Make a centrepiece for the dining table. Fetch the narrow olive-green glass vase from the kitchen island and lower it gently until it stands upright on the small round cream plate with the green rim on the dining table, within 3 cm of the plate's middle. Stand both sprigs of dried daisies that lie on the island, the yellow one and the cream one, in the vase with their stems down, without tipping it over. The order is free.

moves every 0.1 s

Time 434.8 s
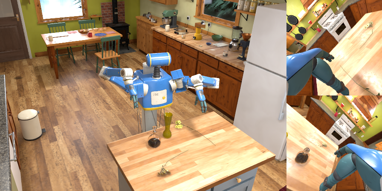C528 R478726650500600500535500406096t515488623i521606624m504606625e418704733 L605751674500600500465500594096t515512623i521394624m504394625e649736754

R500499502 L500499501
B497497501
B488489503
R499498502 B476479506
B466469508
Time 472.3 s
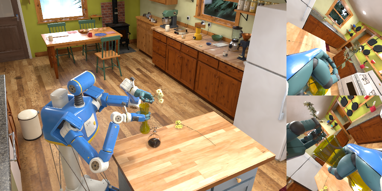C528 R503724610555517582582509443002t516534621i522557622m505547621e425783552 L506696597529516406411468467000t517463607i519449608m507456568e477745685

Rm500495497
R498498502
R498498503
hold
hold
hold
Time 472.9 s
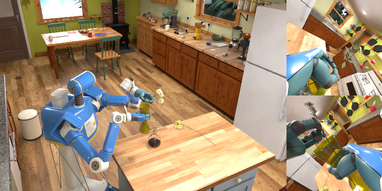C528 R503724611555517582582509443002t516534621i522557622m505546620e425783552 L506696597529516406411468467000t517463607i519449608m507456568e477745685

B498501499
B494506498
B486513495
B479521493
B472528490
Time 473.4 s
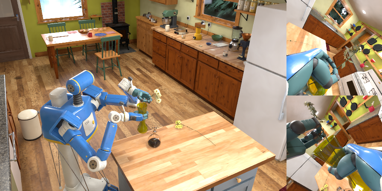C528 R498724614556517581581510442002t516534621i522557622m505546620e421783557 L501697600527517405411468468000t517463607i519449608m507456568e474745689

B465535488
R498496507 B460540486
B455545484
B452547483
B450549482
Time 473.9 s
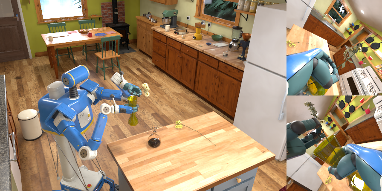C528 R483724634560517578578509438002t516534621i522557622m505546620e402783580 L485696619523516404409468473000t517463607i519449608m507456568e462745709

B448551482
B449551482
B450550482
B452549482
B454546483
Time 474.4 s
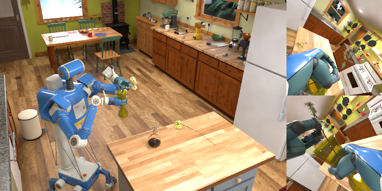C528 R461724660565517574573509433002t516534621i522557622m505546620e379783610 L463696646516516403408468479000t517463607i519449608m507456568e447745735

B459541486
B464535488
B470530489
B477523491
B485515494
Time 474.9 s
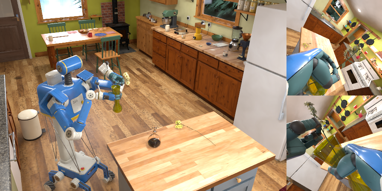C528 R451723676568518571571509430002t516534621i522557622m505546620e365783631 L452696662512516402407468483000t517463607i519449608m507456568e439745752

B492508498
hold
B500505504
B501510509
B501516514
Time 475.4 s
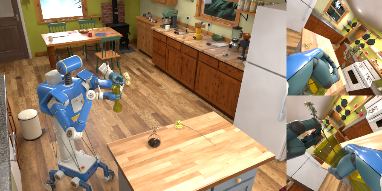C528 R451724678568517572571510431002t516534621i522557622m505546620e365783635 L452697664513517402407468482000t517463607i519449608m507456568e438745757

B501522518
B501527522
L502498508499501500500 B501532526
L500498505 B501536531
B501541535
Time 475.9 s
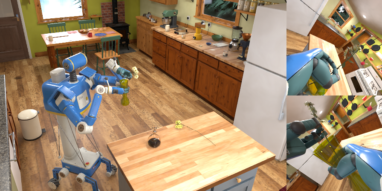C528 R465724707560517578578510438002t516534621i522557622m505546620e382783652 L467696693522516404409468474000t517463607i519449608m507456568e444745781

B501545539
B501550542
B501554546
B501558549
B501561552
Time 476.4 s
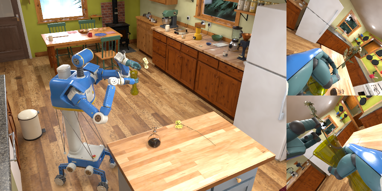C528 R481724755547517587587509451002t516534621i522557622m505546620e407783686 L486696741537516408414468460000t517463607i519449608m507456568e449745822

B501565556
B501568558
B500571561
B500574562
B500575564
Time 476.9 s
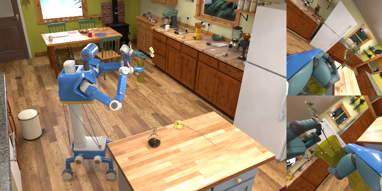C528 R491724822528517595595510470002t516534621i522557622m505546620e432783737 L498696809555516418425468443000t517463607i519449608m507456568e445745879

B500577565
B500578566
Rt504526490m500495497 B500579567
B500580568
B500580569
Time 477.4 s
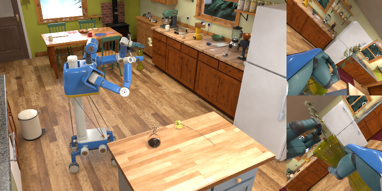C528 R485724897505517598599510494002t516534621i522557622m505546620e447783800 L495696886573516433440468427000t517463607i519449608m507456568e427745941

B500580568
B500579567
B499579567
B499577566
B500577566
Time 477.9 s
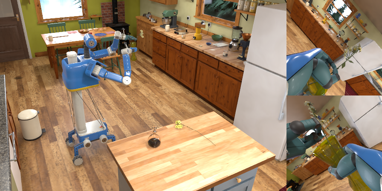C528 R461724968481517597598509517002t516534621i522557622m505546620e447783866 L473696960587516453459468415000t517463607i519449608m507456568e394745998

B501575563
L497498501 B500571560
B500568558
B500565556
B501562554
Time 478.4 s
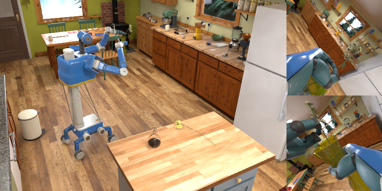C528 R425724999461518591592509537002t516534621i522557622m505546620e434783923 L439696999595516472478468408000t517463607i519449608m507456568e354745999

B501560551
B501555547
B501552544
B501548541
B501543536
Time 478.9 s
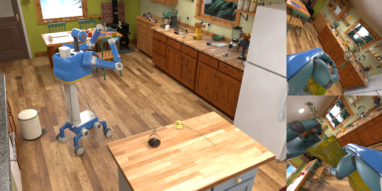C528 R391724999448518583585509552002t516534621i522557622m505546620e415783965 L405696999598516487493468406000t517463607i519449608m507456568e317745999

B501537532
B501533528
B501528524
B501523520
B501517515
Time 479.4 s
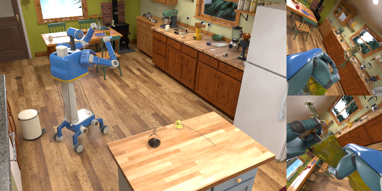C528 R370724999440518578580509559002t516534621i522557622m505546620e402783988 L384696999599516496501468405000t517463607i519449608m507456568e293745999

B501512510
B500507506
B501503503
B504501502
B509501504
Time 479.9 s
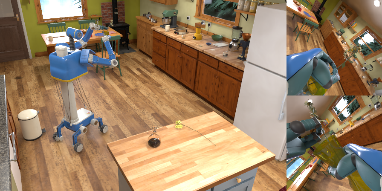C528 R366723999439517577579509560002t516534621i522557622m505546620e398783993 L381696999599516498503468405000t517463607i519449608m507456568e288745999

B514503508
B519505511
B524506513
B529507516
B534508519
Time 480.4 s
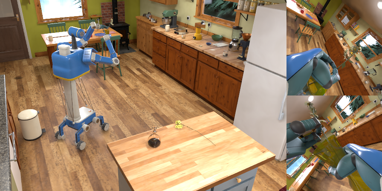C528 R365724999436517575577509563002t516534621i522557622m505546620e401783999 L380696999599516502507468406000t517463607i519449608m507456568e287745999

B538509521
B542510524
B547512527
B551513529
B555514531
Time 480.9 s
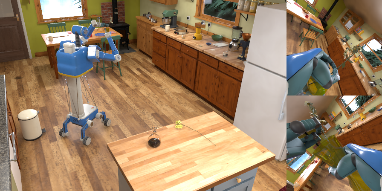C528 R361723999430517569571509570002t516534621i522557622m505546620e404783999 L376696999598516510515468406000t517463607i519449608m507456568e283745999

B558515533
B562517535
B565517536
B568518538
B570518540
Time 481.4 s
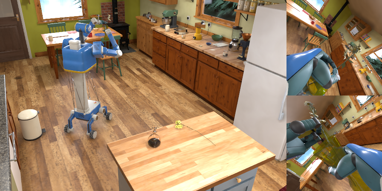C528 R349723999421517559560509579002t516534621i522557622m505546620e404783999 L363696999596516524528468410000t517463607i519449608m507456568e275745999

B572519541
Rt506526490 B573519541
B575520542
B575520543
B576521543
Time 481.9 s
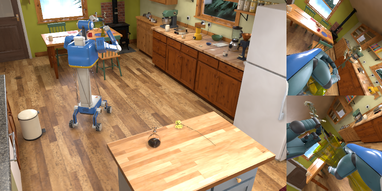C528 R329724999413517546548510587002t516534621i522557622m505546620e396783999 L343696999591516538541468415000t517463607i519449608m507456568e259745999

B578521544
B578521544
B577521544
B576521543
B576520543
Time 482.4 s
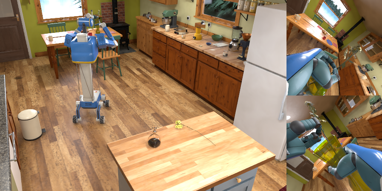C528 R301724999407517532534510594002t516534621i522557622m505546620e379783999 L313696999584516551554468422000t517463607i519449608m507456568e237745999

B574519542
B573519541
Lt500498499i500501499 B572519541
B569519539
B566518537
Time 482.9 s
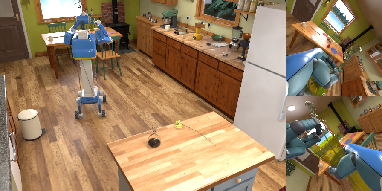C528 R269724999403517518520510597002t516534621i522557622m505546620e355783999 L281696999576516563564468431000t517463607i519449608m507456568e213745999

B563517536
B561516535
B557515533
B553513530
B549512528
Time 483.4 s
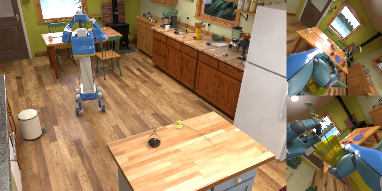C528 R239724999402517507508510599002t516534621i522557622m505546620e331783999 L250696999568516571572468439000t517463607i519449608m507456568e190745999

B546511526
B542511523
B538509521
B532508518
B527506516
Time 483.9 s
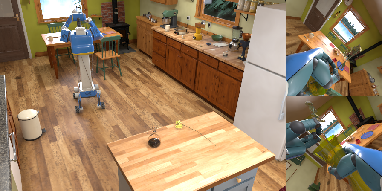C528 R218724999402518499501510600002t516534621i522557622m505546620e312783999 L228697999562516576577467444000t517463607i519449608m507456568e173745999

B523506513
B518504510
B513503507
B507502504
hold
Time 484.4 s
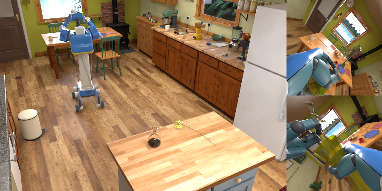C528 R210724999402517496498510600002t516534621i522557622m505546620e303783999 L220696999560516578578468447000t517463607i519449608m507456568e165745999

hold
hold
hold
hold
hold
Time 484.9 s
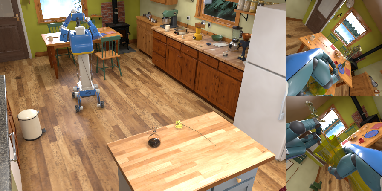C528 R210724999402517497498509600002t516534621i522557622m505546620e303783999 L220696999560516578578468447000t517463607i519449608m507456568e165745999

hold
Rt504527489
hold
hold
hold
B502500500
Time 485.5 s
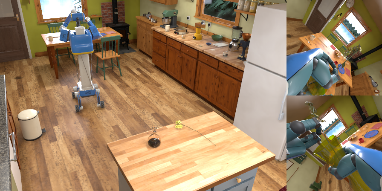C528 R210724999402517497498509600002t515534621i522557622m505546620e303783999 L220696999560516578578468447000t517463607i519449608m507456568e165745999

B507502500
B514504500
B520505499
B527506499
B533508499
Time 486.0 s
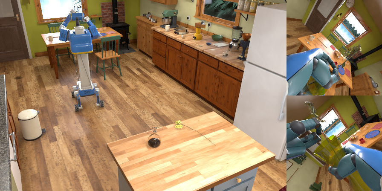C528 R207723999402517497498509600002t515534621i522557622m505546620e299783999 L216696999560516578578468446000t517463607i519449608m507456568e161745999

B540510499
B545512499
B550513499
B555514499
B560514499
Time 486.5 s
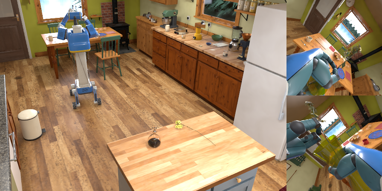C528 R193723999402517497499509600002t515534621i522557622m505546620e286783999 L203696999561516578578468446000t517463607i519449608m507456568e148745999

B564516499
B568517498
B570517498
B572517498
B573518499
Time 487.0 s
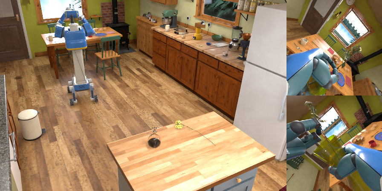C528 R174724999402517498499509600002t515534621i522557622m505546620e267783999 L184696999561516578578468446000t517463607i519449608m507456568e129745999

B575519498
B575519498
B577519498
B575519499
B574519499
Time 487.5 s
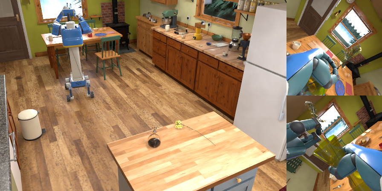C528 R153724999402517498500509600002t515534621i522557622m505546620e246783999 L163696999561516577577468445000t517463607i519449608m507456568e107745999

B572518498
B569517498
B566516498
B563516499
B559515499
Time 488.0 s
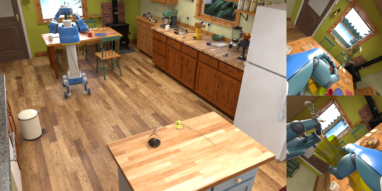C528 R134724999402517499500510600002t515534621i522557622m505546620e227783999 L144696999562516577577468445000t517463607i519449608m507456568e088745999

B555514499
B548512499
B543510499
B537509499
B532508499
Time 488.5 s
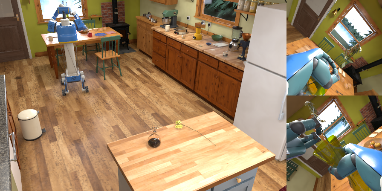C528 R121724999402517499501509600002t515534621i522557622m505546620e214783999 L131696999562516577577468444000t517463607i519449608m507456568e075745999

B525506499
B519505500
Rt506527489 B512503500
hold
hold
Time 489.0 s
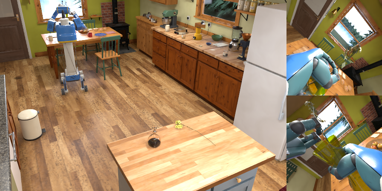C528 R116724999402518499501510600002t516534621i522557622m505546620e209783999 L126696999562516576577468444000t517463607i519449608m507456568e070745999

hold
hold
hold
hold
hold
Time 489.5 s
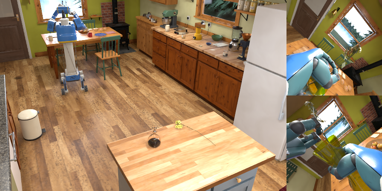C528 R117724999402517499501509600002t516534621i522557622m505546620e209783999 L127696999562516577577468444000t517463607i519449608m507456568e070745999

hold
hold
Lt500499499
Lt500499500i500501500
Lt500502500i500498500
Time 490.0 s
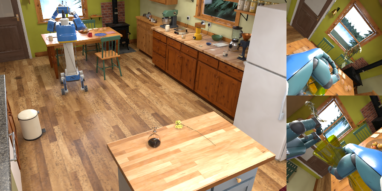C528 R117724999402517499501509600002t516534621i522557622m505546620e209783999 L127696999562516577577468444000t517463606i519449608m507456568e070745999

Lt500504500i499496500
Lt500510500i499488500m500500501
Lt500510499i498483500m500500502
Lt499509500
Lt500505500m500500505
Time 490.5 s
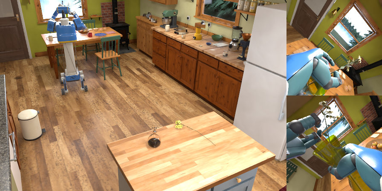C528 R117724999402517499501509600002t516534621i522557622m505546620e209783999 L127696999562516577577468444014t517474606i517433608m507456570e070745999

hold
hold
hold
hold
hold
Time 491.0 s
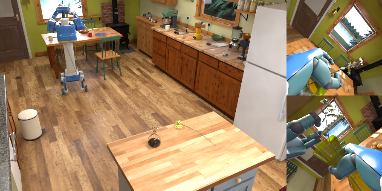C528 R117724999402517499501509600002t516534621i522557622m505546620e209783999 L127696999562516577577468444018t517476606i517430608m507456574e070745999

hold
L496497493
L488494484
L479492477500501501500
L473493475500502502500
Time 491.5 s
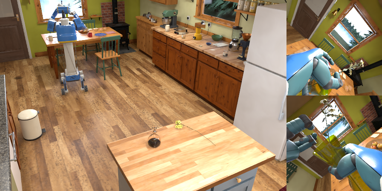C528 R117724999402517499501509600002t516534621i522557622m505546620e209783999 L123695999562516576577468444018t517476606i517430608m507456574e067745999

L469496478500505505500
L464501485500508510500
R500506500500501499500 L460505491500512513500
R500522503500503499500 L459508494499513515500e467510482
R501538506500505499500 L459508494499513515500e467508481
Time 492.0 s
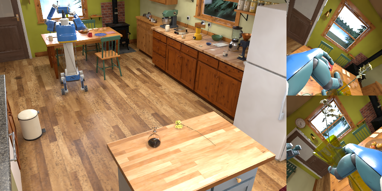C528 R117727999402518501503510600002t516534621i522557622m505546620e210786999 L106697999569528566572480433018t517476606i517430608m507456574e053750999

R502548508500506499500 L460508494500513515500
R504553509500506499500 L461508494500514515500
R504556509500506499500 L462508495500514515500
R504556509500507499500 L466509494500514515500
R503557508500507499500e510532469 L472511494500513516500
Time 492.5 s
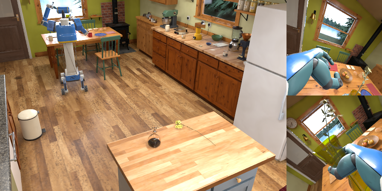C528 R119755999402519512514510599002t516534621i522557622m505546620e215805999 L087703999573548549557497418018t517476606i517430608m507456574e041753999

R502555506501505499500e510528469 L479512493499513516500
R503557505500505499500e508527467 L484512493499513516500
R503557504500504499500e505526467 L487513493499514515500
R502557503500504499500e504524468 L487514493500514515500
R501556503500503499500e502521470 L487514493500513515500
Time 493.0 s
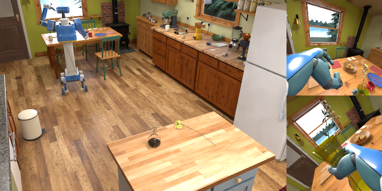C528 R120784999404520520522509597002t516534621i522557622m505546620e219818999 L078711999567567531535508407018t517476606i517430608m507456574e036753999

R501554502500503499500e500518471 L487514493500513516500
R502549502500503499500e499514474 L488514493499513516500
R502539501e498511480 L489514492499514516500
R501525500e498507488 L489513492500513515500
R500511499e498503496 L488513492500513515500
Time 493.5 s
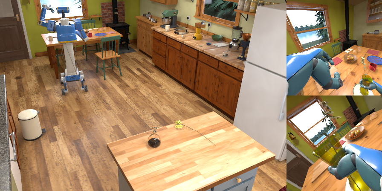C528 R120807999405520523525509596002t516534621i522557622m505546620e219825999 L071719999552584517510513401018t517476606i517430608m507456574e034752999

R500501499500501499500e499500500 L488514493500513515500
L488514492499514515500
L489514492499513515500
L489514492500513516500
L489514493500513516500
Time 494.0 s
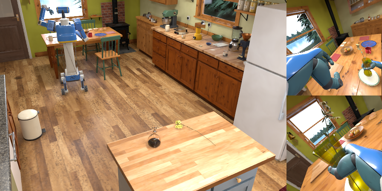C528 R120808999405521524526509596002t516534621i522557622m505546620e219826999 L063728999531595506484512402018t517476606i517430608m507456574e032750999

L489515492499514516500e495495493
L489514492499514515500e492492489
L490514492500513514500
L491512492500511513500
L493511493500509511500
